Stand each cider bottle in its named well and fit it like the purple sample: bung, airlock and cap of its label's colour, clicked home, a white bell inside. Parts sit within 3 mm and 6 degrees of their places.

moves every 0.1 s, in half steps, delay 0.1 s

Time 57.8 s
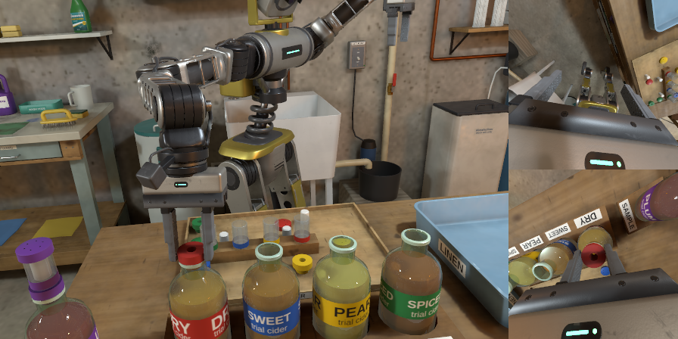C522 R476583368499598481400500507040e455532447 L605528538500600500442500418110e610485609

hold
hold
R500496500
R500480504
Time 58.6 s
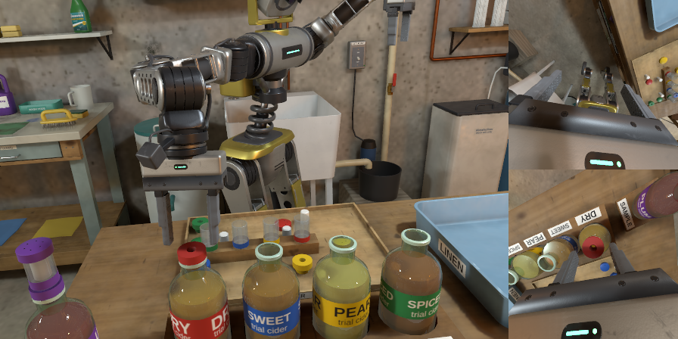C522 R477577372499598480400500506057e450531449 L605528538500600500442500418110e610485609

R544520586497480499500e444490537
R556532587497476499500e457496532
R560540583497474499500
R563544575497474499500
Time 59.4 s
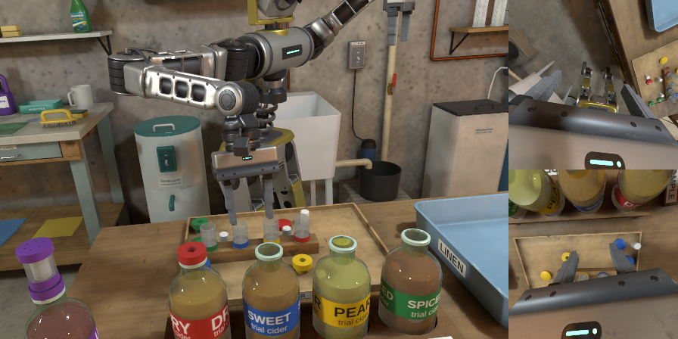C522 R500591406506597476404499472057e437528459 L605528538500600500442500418110e610485609

R571564548497474497500
R569568538497476497500
R563570529497480499500
R545564518497488499500
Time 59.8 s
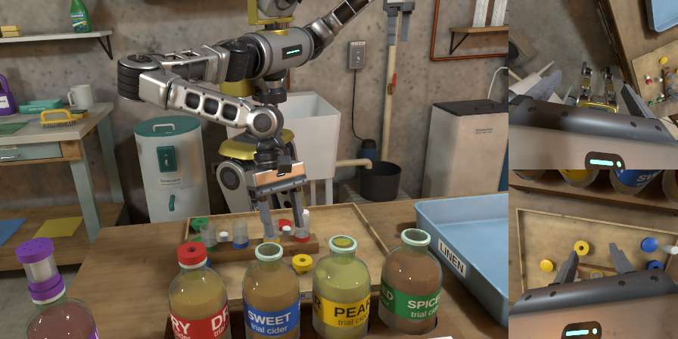C522 R516605416513596475411500454057e444531454 L605528538500600500442500418110e610485609

R527554506
R513540501500498500500
R504526500
R500514500
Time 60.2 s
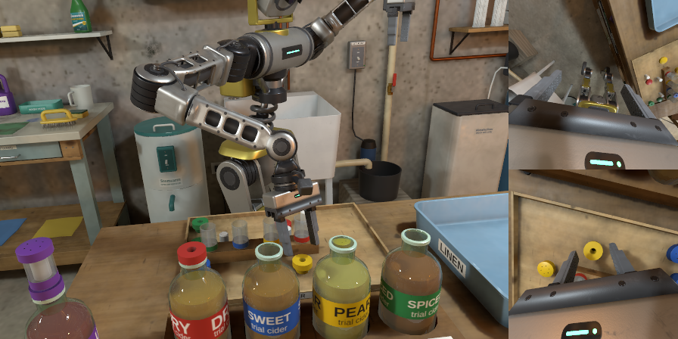C522 R523617419515596475414500449057e451535449 L605528538500600500442500418110e610485609

R499506498
hold
hold
hold
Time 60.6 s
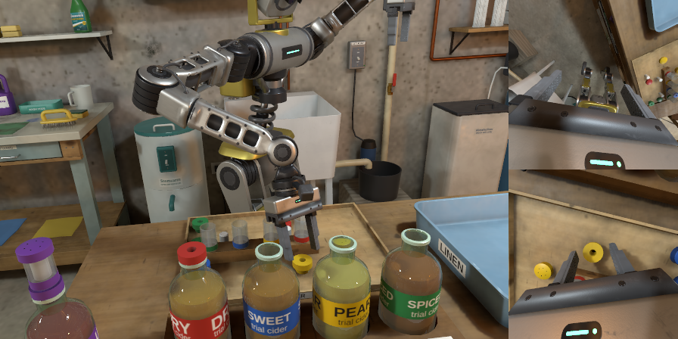C522 R523619418515596475414500449057e451535449 L605528538500600500442500418110e610485609

R503514501
R504530500
R503532501
R500524500
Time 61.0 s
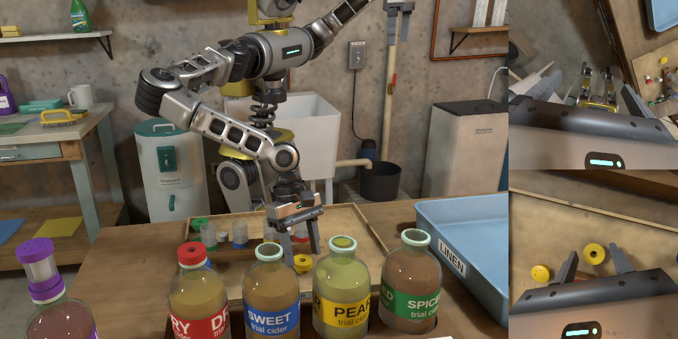C522 R523623419515596475414500449057e453536448 L605528538500600500442500418110e610485609

R500514500
hold
hold
R500500500500500500467
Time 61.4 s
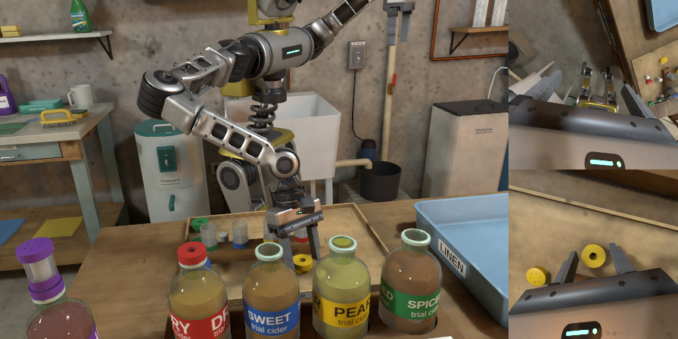C522 R523625419515596475414500449057e454538448 L605528538500600500442500418110e610485609

hold
hold
hold
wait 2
R500478500
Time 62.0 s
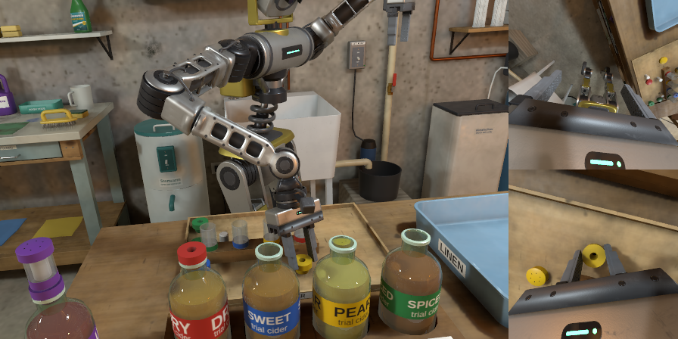C522 R523625419515596475414500449040e454538448 L605528538500600500442500418110e610485609

R499452498
R502428490500504500500
R506412478500506500500
R508406464500508500500
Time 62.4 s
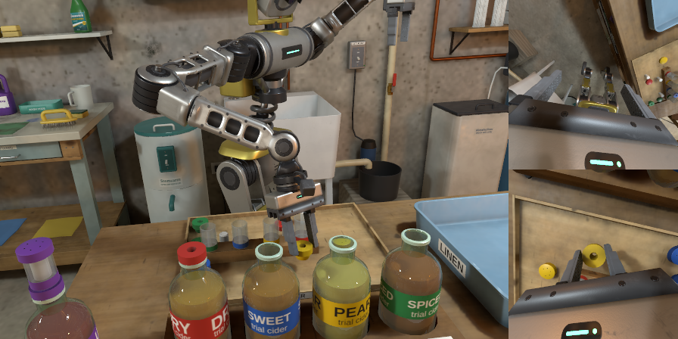C522 R524613417515595474413500450040e451535449 L605528538500600500442500418110e610485609

R510406452500510500500
R511410441500512500500
R514416433500512500500
R515422426500512500500e539496479
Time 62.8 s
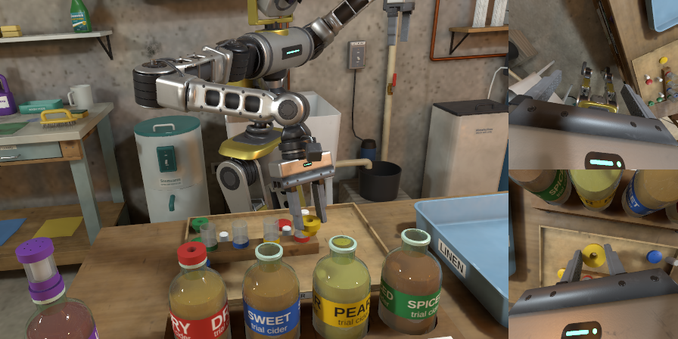C522 R526593406513596473410500457040e452533448 L605528538500600500442500418110e610485609

R516428421500512500500e547492477
R519432418498512501500e557492475
R518438416498510501500
R517452418498508501500
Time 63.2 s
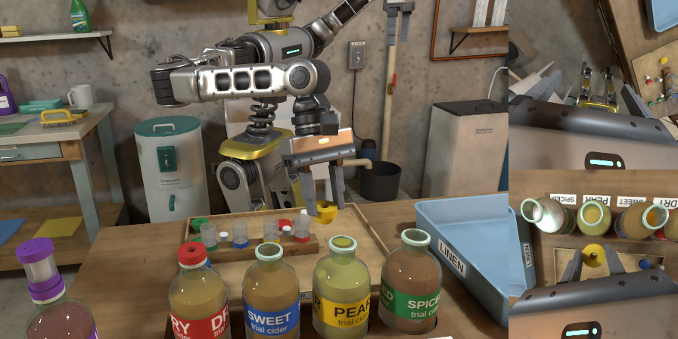C522 R530577388510596473406500465040e463532444 L605528538500600500442500418110e610485609

R515468426498506501500
R510490443498504501500
R506512465
R503520481
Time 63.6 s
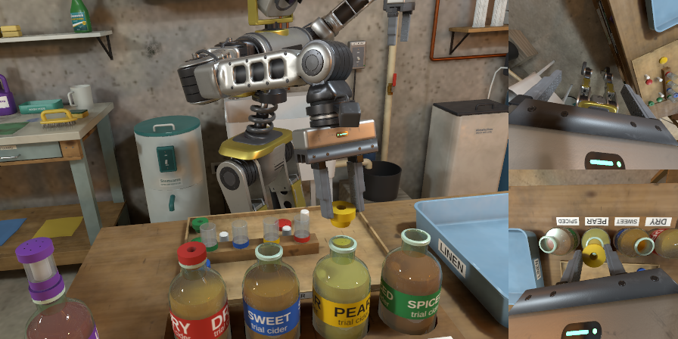C522 R533572374509596473405500469040e478530440 L605528538500600500442500418110e610485609

R502518495
R500512500
hold
hold
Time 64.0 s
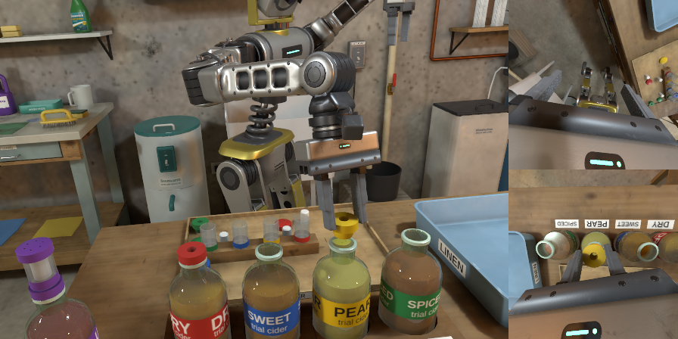C522 R533575373509596472405499469040e479531440 L605528538500600500442500418110e610485609

R500500500
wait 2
R500510500
R500518500
R500520500
R500520500
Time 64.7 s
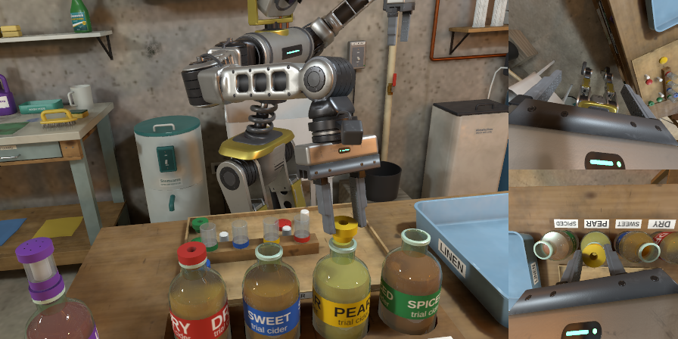C522 R533577373509596472405499469040e479532440 L605528538500600500442500418110e610485609

R500522500
R500526500
R500534500503500501500
R500538500505500502500
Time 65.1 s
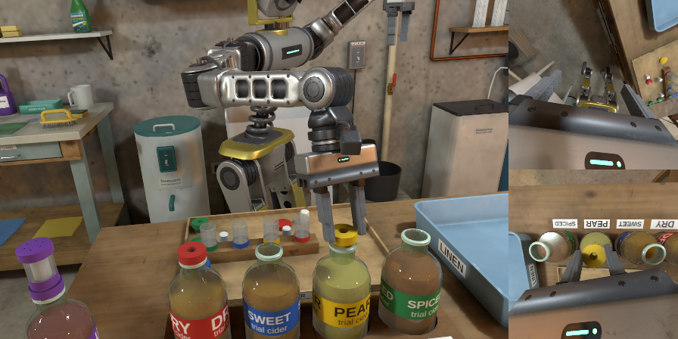C522 R533580373509595471405500469040e479533440 L605528538500600500442500418110e610485609

R500548500508500503500
R500554500
R500550500506500504500
hold
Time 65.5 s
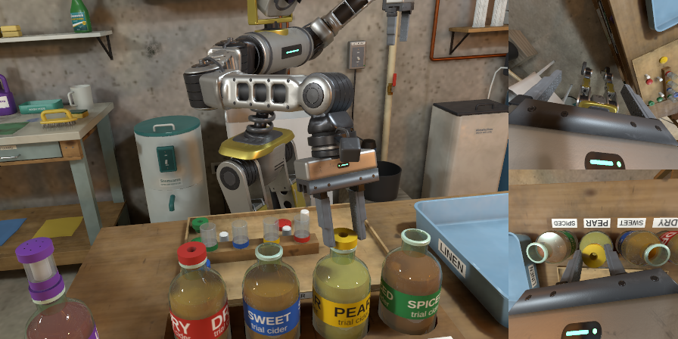C522 R533582373510596472405501470040e480534440 L605528539500600499442500418110e610485609

hold
R500534500
R500522500503498503500
R500510500501500502500
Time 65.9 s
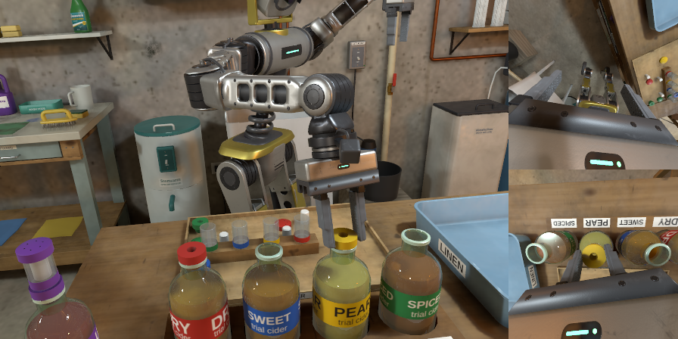C522 R533582373509596473404501471040e480534440 L605528539500600500442500418110e610485609

R500500500500500500517
R500496500
hold
hold
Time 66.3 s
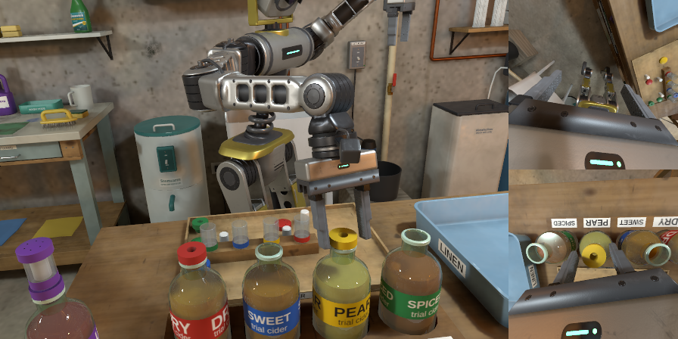C522 R533582373509596473404501471057e479534440 L605528538500600500442500418110e610486609

R500498500
R500482504
R497466512500502500500
R484468533500506500500
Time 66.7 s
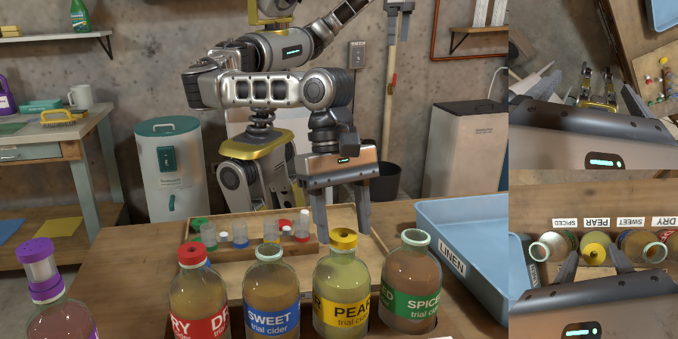C522 R533579373509596472404501471057e479533440 L605528538500600500442500418110e610485609

R469482555500510500500
R452500569502518499500
R438516577503526501500
R429528577504532500500
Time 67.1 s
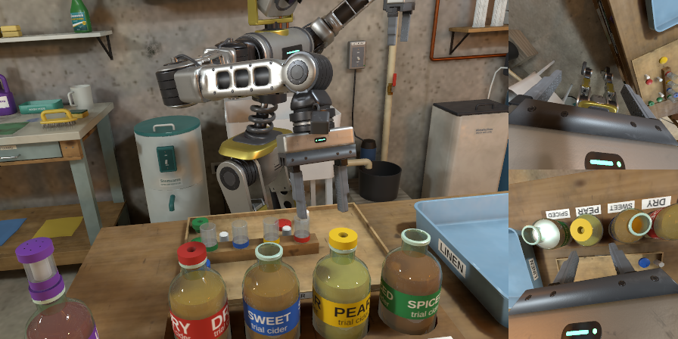C522 R525576386506596472402501481057e466532443 L605528538500600500442500418110e610485609

R425534572504534500500
R423538569506536499500
R421540565506536499500
R420544561507536501500
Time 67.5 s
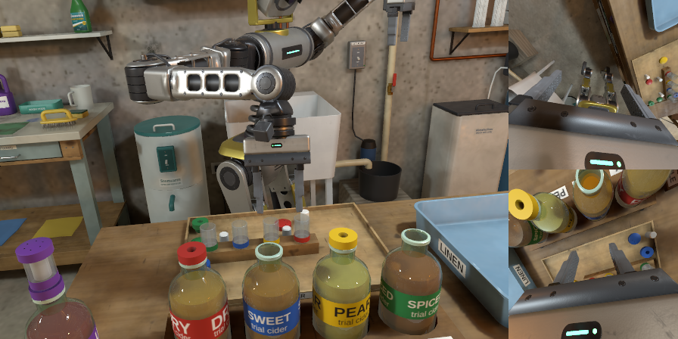C522 R508584401499596474400501507057e448531451 L605528538500600500442500418110e610485609

R420546557504536500500e441490545
R419548550504536500500e445492548
R420550546504534500500e453490547
R421554543505534498500e457488547
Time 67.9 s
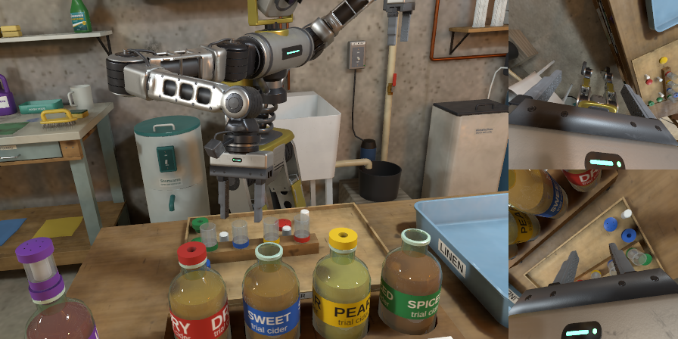C522 R490594413492597478406501534057e435528461 L605528538500600500442500418110e610486609

R421558539504534498500
R425564528504530498500
R434568520504522498500
R452562510502514499500
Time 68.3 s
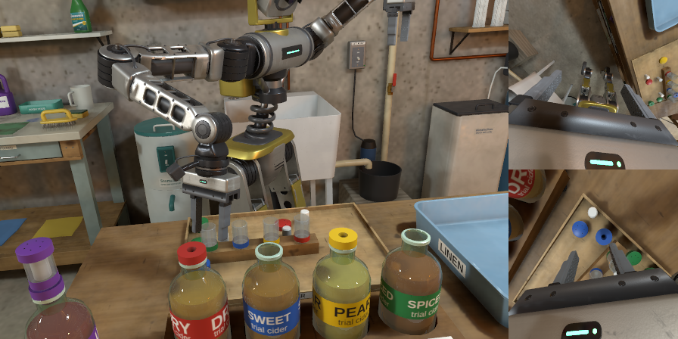C522 R473608420489598483417501556057e427526470 L605528538500600500442500418110e610485609

R469552505501506502500
R487538499501502502500
R496524500
R500512500
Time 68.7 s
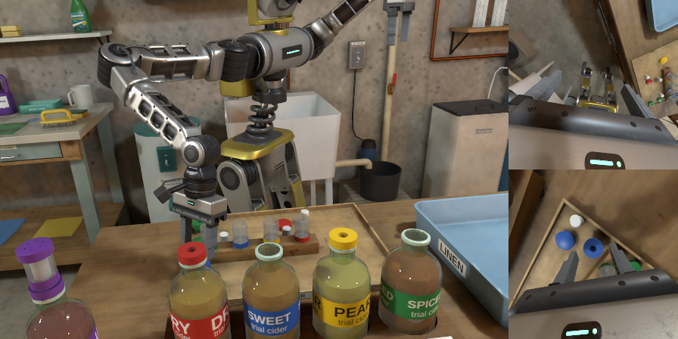C522 R468618421488598484420500560057e428525469 L605528538500600500442500418110e610485609

R502504499
hold
R500500500
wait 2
R501516497
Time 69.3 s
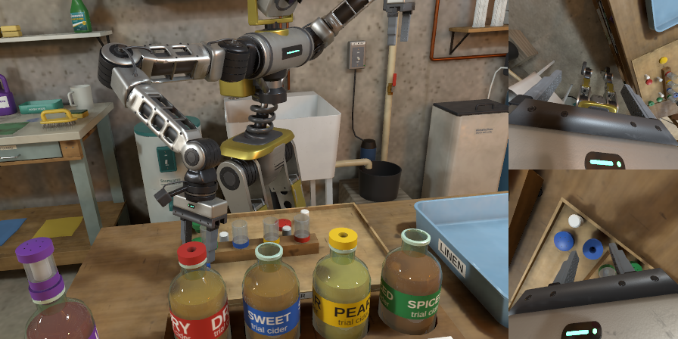C522 R468619421488598484420500560057e428525469 L605528538500600500442500418110e610485609

R502532495
R500532496
R500522500
R501514502
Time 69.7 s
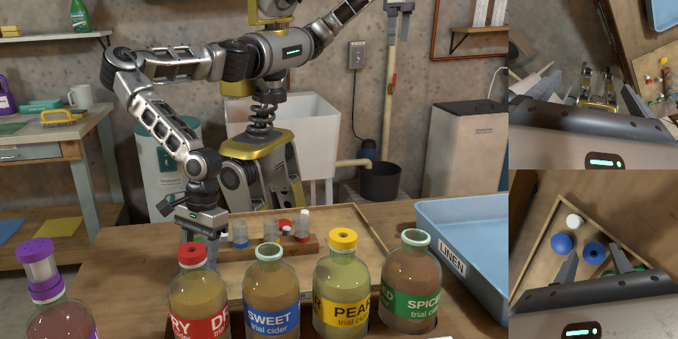C522 R468625420488598484420500559057e430526466 L605528538500600500442500418110e610485609

R500506500
hold
hold
R500500500499500498467
hold
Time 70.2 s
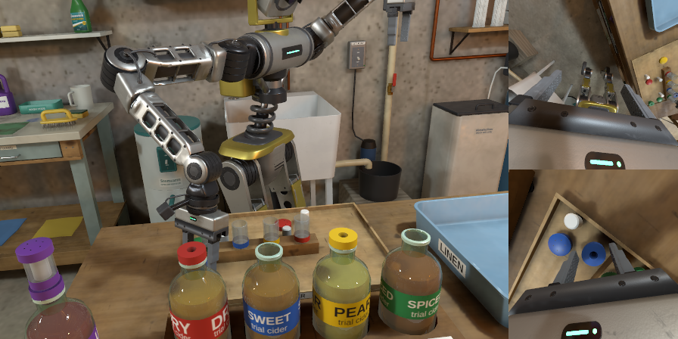C522 R468626420488598484420500560057e431527465 L605528538500600500442500418110e610485609

hold
hold
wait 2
R500478500e489502514
R502454499
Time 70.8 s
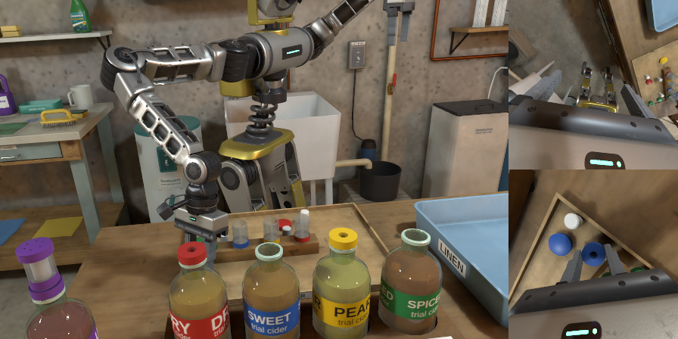C522 R468626420489598484420501560040e431527465 L605528538500600500442500418110e610485609

R507434490500498500500
R515420478501492502500
R529418461501482502500
R540422447500474500500
